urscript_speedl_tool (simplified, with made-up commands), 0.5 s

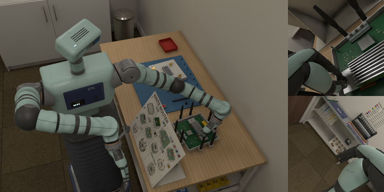R -64 1057 544, 0 100 0, 40 0 -92, 81, tips 13 -10 103, 18 89 104, 3 90 105. L 385 1355 911, 3 100 -4, 76 1 65, 2, tips 13 -27 104, 13 -48 105, 5 -37 56. Base. Camera 1405, 2 74 67, 100 -2 0

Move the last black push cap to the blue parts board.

right: speedl(in_tool([0.000, 0.000, 0.000, 0.00, 0.00, 0.00]), a=5)
right: rq_move(0)
right: set_thumb([0.000, 0.000, 0.000])
right: set_index([0.000, 0.000, 0.000])
right: set_middle([0.000, 0.000, 0.000])
left: speedl(in_tool([0.000, 0.000, -0.019, 0.00, 0.00, 0.00]), a=5)
left: rq_move(254)
left: set_thumb([0.000, 0.000, 0.000])
left: set_index([0.000, 0.000, 0.000])
left: set_middle([0.000, 0.000, -0.003])
set_base([0.000, 0.000, 0.000])
